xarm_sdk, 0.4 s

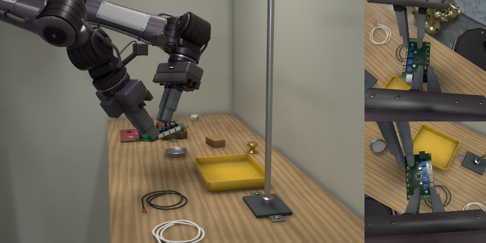R 600 78 135, 20 51 -84, 97 -23 9, 19. L 583 153 149, -3 -50 -86, -97 23 -10, 8. Camera 1192 -616 375, -57 78 -24, 81 58 -3
right.set_servo_cartesian([599.5, 78.1, 134.8, 173.9, -32.4, 79.9])
right.set_gripper_position(149)
left.set_servo_cartesian([583.2, 153.0, 148.8, -173.4, -29.7, -106.9])
left.set_gripper_position(60)

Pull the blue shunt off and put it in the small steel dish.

right.set_servo_cartesian([599.6, 78.0, 135.0, 173.8, -32.5, 79.9])
right.set_gripper_position(0)
left.set_servo_cartesian([583.1, 152.5, 148.1, -173.5, -29.7, -106.8])
left.set_gripper_position(0)
